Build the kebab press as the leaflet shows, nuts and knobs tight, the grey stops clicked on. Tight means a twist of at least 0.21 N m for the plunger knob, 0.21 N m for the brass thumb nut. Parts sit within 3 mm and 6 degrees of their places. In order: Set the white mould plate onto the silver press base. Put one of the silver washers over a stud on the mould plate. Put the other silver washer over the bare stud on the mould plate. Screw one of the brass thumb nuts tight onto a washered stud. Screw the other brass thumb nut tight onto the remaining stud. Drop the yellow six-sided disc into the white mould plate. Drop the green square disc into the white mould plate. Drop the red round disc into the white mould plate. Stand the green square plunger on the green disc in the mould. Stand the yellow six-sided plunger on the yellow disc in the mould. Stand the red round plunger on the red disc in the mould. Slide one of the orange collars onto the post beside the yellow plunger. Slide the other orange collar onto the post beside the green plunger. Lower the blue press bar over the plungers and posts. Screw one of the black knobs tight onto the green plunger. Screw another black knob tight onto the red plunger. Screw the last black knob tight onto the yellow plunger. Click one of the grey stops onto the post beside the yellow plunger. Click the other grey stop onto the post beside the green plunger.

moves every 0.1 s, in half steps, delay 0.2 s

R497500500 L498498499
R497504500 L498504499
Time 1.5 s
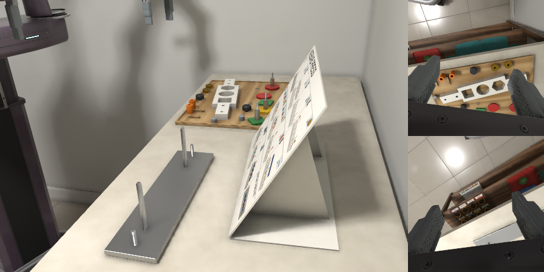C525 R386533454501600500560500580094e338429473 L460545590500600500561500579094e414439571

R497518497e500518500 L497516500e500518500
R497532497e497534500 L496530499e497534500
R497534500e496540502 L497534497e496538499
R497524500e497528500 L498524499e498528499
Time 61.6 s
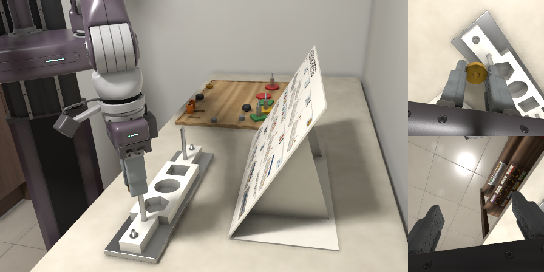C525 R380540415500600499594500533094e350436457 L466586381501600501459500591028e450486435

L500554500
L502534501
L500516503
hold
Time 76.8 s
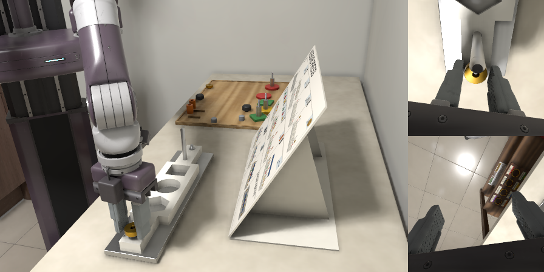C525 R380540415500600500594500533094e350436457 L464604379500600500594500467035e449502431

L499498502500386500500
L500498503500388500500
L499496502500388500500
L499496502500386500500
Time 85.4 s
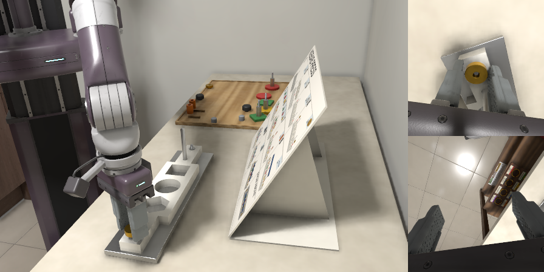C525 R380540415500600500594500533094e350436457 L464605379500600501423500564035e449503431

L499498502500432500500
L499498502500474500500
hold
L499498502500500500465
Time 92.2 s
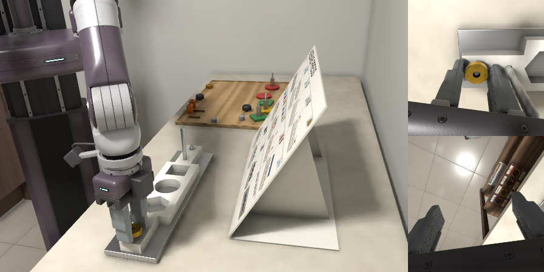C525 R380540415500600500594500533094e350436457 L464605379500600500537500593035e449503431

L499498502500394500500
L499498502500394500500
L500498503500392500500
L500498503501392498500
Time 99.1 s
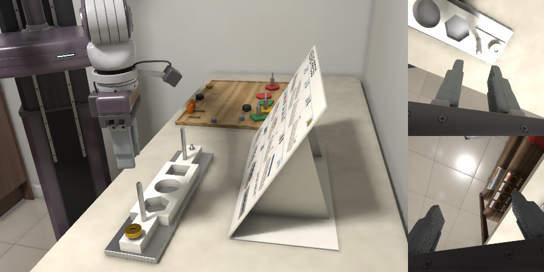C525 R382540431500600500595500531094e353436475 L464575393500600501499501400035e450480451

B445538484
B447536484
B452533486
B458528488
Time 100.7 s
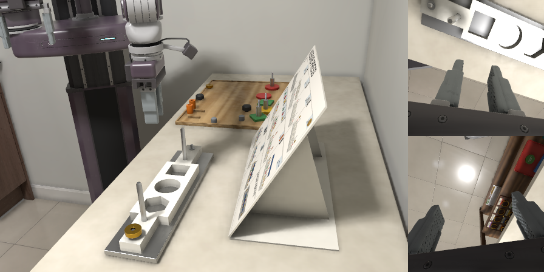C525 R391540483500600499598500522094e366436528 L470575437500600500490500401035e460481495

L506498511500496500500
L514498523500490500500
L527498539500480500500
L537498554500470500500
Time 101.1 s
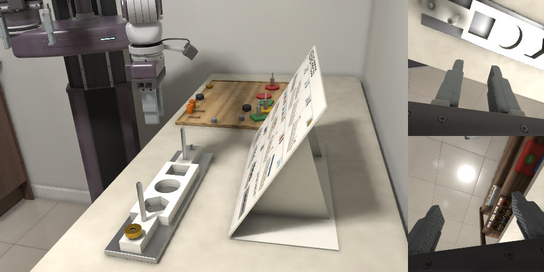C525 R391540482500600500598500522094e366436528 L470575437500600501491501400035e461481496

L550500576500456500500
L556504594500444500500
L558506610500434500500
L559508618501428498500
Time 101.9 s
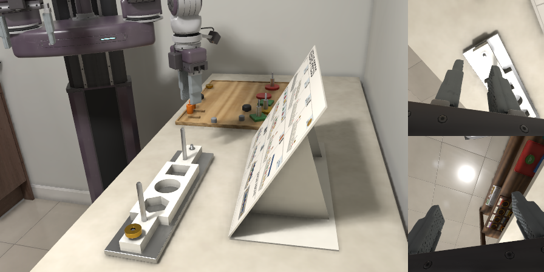C525 R391540482500600500598500522094e366436528 L490578472499600499559500419035e473466512

L531512604503420500500
L529514603501420498500
L526514603501420498500
L524514606503420500500
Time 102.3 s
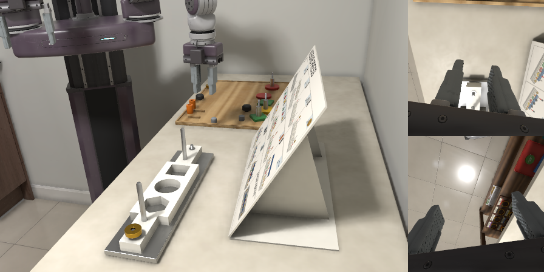C525 R391540482500600500598500522094e366436528 L498581495499600499594501465035e479462523

L522514605503420500500
L519516605501420498500
L518516607501420498500
L517516608501420498500
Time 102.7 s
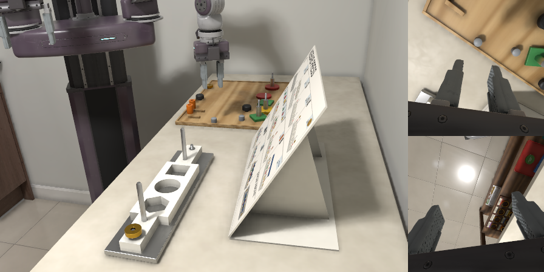C525 R391540482500600500598500522094e366436528 L504584516499600499598501522035e486461533

L512518607503420500500
L509518604503418500500
L510520607501420498500
Re500502500 L508520611501420498500e549514580
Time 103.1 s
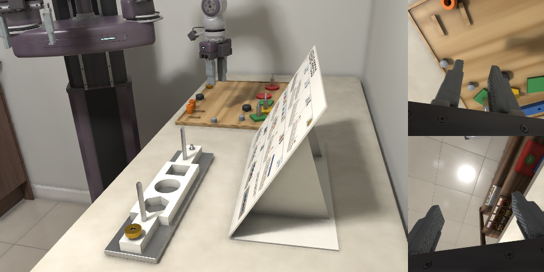C525 R391540482500600500598500522094e366436528 L507588539500600499569501572035e493462546

Re500504500 L503522617500422500500e558516591
L499526619500424500500e550522603
L495528621500424500500e524526612
L492526621501426498500e503526612
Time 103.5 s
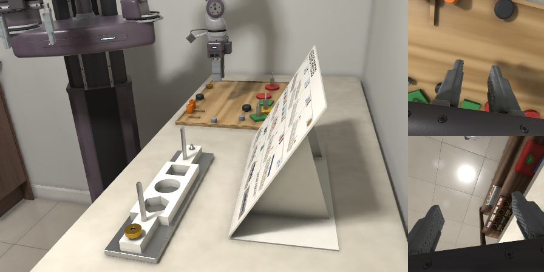C525 R391540482500600500598500522094e366436528 L509592562500600500519500598035e502465563

L485524617501432498500
L477524611503440500500
L473522591503452500500
L473518570503466500500
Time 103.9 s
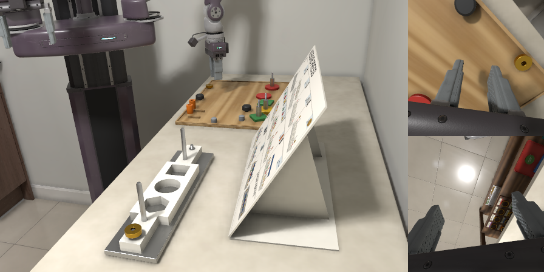C525 R391540483500600500598500522094e366436528 L507598587501600499467501594035e504471587

L477512547503476500500
L483506528503484500500
L489502512
hold
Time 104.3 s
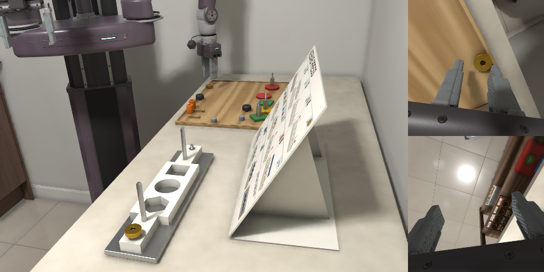C525 R391540483500600499598500522094e366436528 L502602603501600500442501581035e499475601

hold
L498500499500500500500
hold
hold
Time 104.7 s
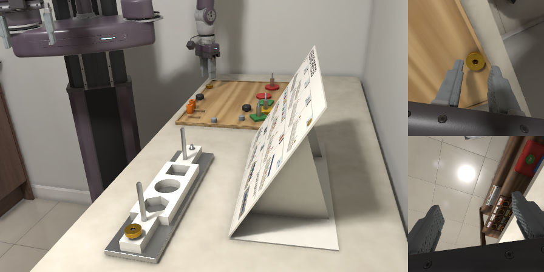C525 R391540483500600499598500522094e366436528 L500602604501600500440500580035e498475603

hold
hold
hold
L497498497
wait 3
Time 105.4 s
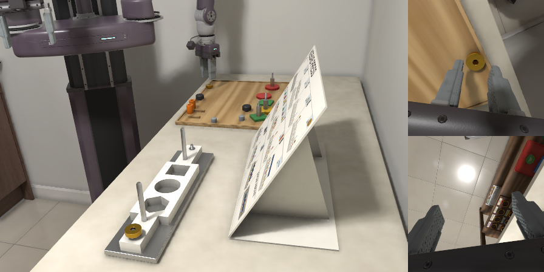C525 R391540483500600499598500522094e366436528 L500603604501600500439500580035e498475603

L498504499
L498510499
L500518500
L501526498
L501530498
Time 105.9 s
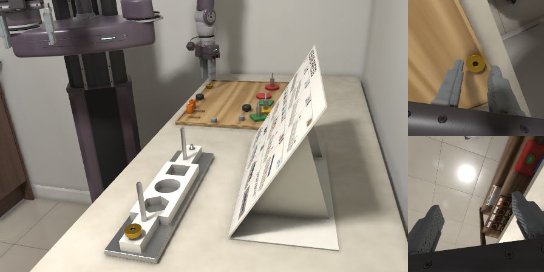C525 R391540483500600499598500522094e366436528 L500604604500600500439500580035e498477603

L500528500
L497518500
L497510500
hold
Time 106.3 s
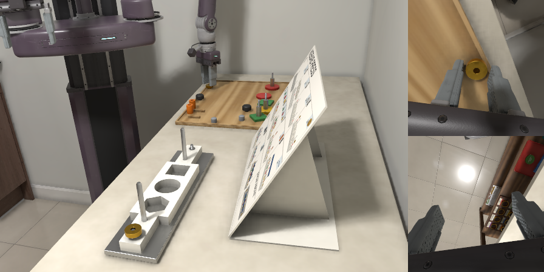C525 R391540483500600499598500522094e366436528 L501610604500600500439500580035e501483604

hold
L498498499500500500465
hold
hold
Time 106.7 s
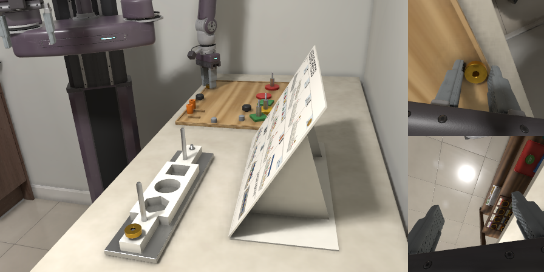C525 R391540483500600499598500522094e366436528 L501611604501600500439500580035e501484605

hold
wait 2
L498488499
L500476494
L516472476500502500500
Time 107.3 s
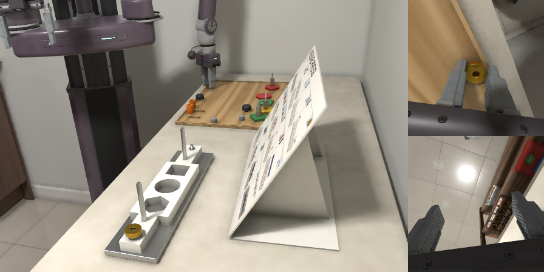C525 R391540483500600499598500522094e366436528 L501611604500600500439500580029e501484605

L532474451500506500500
L538476424500510500500
L534476404500512500500
L526476392498512499500
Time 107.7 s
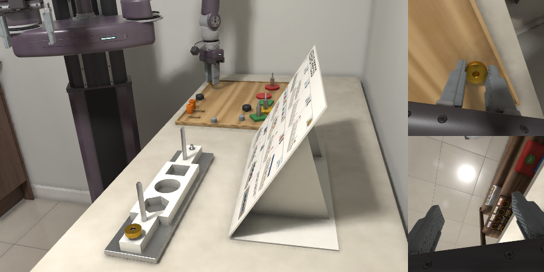C525 R391540483500600499598500522094e366436528 L505606597500600501442500581029e503479598

L516476388498514499500
L508478388497516500500
L506480388497518500500
L503482385497518500500
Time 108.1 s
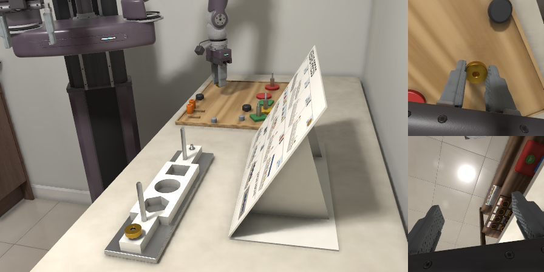C525 R391540483500600499598500522094e366436528 L510601575500600501450499586029e508475577

L500482385498518499500
Re500502500 L496484387498520499500e484486400
Re500504500 L493484387497520500500e485488402
L491486386497520500500
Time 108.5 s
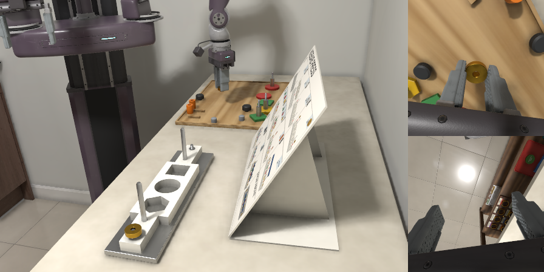C525 R391540483500600499598500522094e366436528 L511598550501600501461500592029e507471554

L491488386498520499500
L487490387500520500500
L483490386500520500500
L481490385500520500500
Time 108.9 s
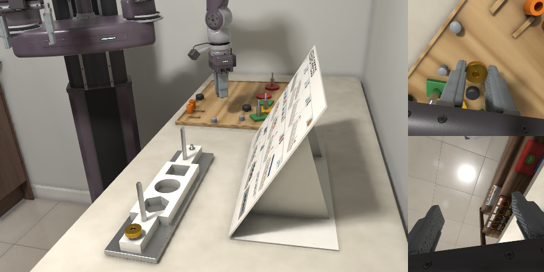C525 R391540482500600499598500522094e366436528 L510595526500600500475500597029e501469534

L480492384497520500500
L477494384497518500500
L473496386497518500500
L469500387497516500500
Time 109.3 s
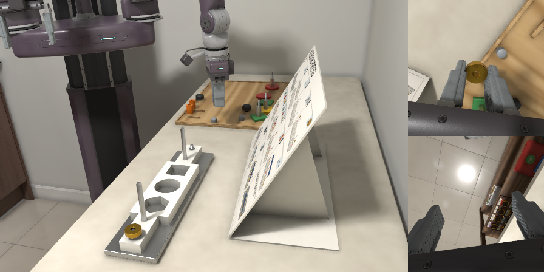C525 R391540482500600499598500522094e366436528 L506594502501600500489500599029e492470520

L465504389499516502500
L459508392499516502500
L455512399497514500500
L452516418497512500500
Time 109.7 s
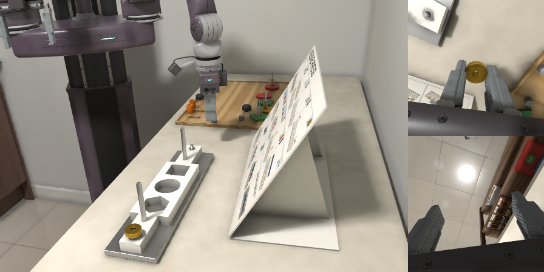C525 R391540482500600499598500522094e366436528 L499595478500600500501500600029e484475508

L454520438497510500500
L462518461
L475514480
L487506494500502500500
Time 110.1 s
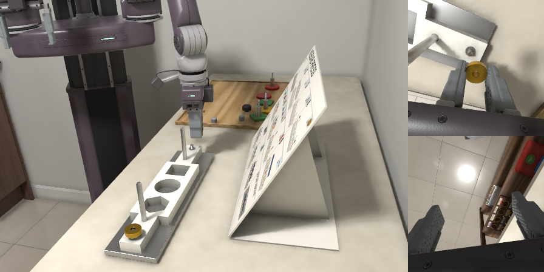C525 R391540482500600499598500522094e366436528 L490599462500600500509500600029e476482499

hold
hold
hold
hold
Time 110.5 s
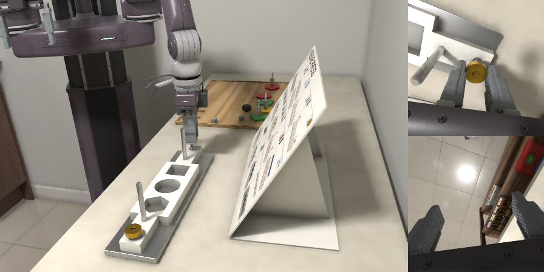C525 R391540482500600500598500522094e366436528 L488600461500600500510500600029e474484497

L499498502
L500498503
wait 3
L497502503
L495506503
L496508502
L496508502
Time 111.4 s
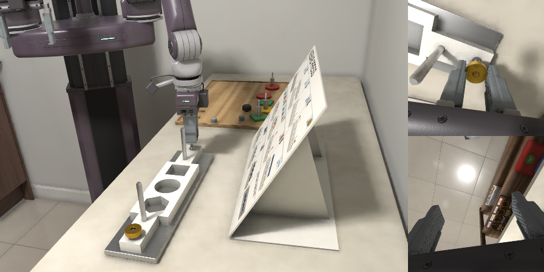C525 R391540482500600500598500522094e366436528 L488600461500600500510500600029e474485497

L497508503
L499506502
L499504502
hold
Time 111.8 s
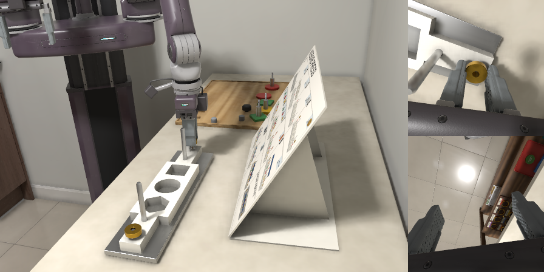C525 R391540482500600500598500522094e366436528 L487602461500600500510500600029e474486497

hold
hold
L499500502
L499502502
hold
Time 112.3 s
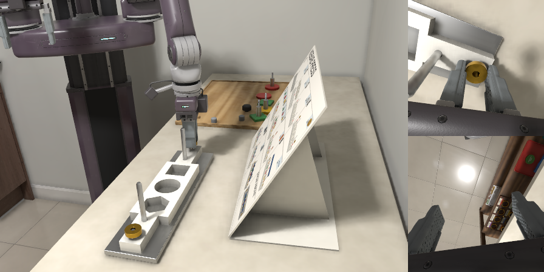C525 R391540482500600500598500522094e366436528 L487603461500600500510500600029e474487497

L499500502500508500500
L499500502500544500500
L499500502500584500500
L499500502499606502500
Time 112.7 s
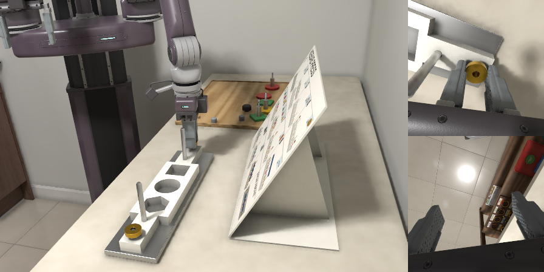C525 R391540482500600499598500522094e366436528 L487604461500600500512500599029e474487497

L499500502499612502500
L499500502500612500500
L499500502500610500500
L499500502499610502500
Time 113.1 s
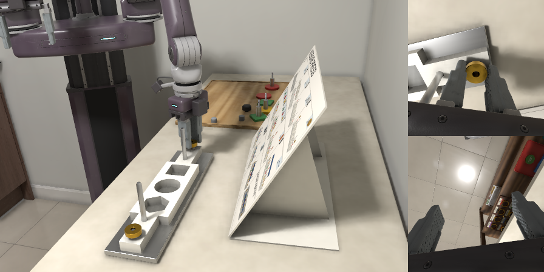C525 R391540482500600500598500522094e366436528 L487604461499600500572501570029e474487497

L499500502499610502500
L499500502499610502500
L499500502499610502500
L499500502499610502500
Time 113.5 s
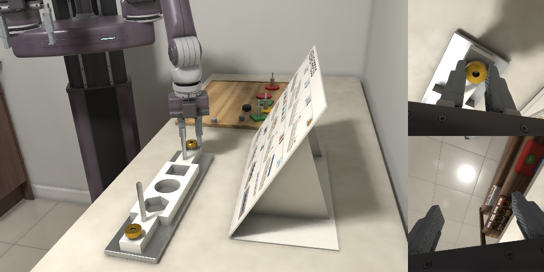C525 R391540482500600500598500522094e366436528 L487604461500600500600500497029e474488497

L499500502499610502500
L499500502502610501500
L499500502502610501500
L499500502500610500500
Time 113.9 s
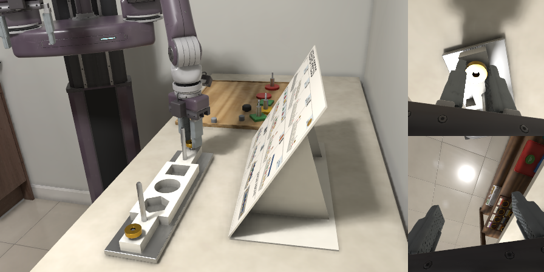C525 R391540482500600500598500522094e366436528 L487604461499600500567500426029e474488497

L499500502499610502500
L499500502500610500500
L499500502500610500500
L499500502500610500500
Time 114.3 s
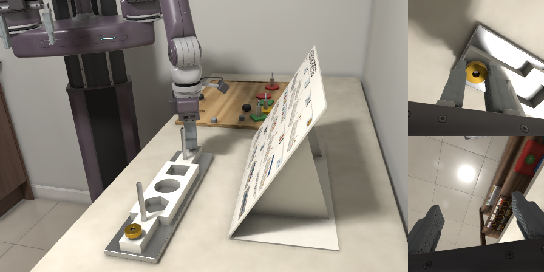C525 R391540482500600500598500522094e366436528 L487604461500600501494501400028e474488497

L499500502500604500500
L499500502500566500500
L499500502500526500500
hold
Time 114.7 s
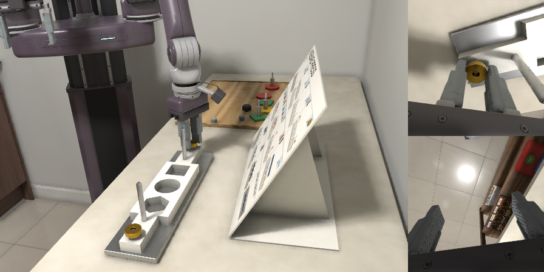C525 R391540482500600499598500522094e366436528 L487604461501600501425501434028e474488497

hold
L499500502500498500510
L499500502500498500507
hold
